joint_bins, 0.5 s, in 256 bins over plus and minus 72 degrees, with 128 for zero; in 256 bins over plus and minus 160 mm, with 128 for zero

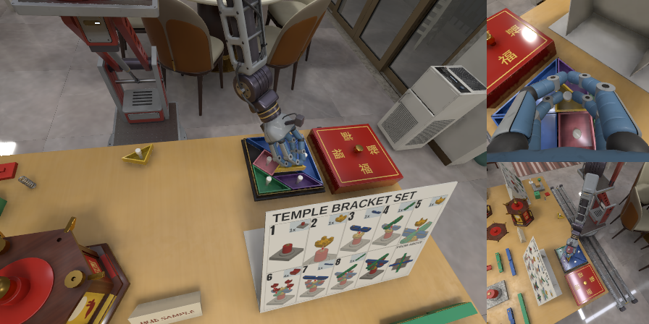R joints -49 71 89 11 -28 85, 646 559 99, 55 49 -68, 67 -75 0, 0, tips 18 -7 146, 18 6 146, -18 13 146, -18 -15 146. Torso joints 612. Base. Camera 955 274 623, -51 21 -83, 21 97 11

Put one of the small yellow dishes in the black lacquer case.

128 128 128 128 128 128 0 128 128 128 128 128 128 128 128 128 128 128 128 128 128 128 128
